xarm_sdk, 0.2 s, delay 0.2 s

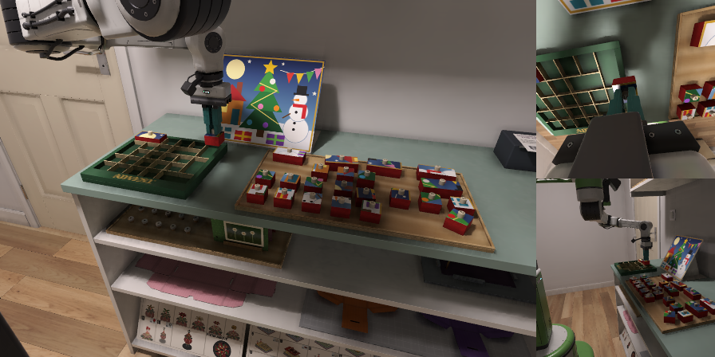R 680 132 110, -1 0 -100, 2 -100 0, 12. Base. Camera -86 -238 467, 82 23 -52, 27 -96 0
arm.set_servo_cartesian([680.1, 132.1, 110.0, -179.9, 0.4, 1.2])
arm.set_gripper_position(104)
base.move(0.0, 0.0, 0.0)

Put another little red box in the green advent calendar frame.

arm.set_servo_cartesian([708.5, 231.9, 109.4, -179.9, 0.0, 1.0])
arm.set_gripper_position(0)
base.move(0.2, 0.0, 0.0)
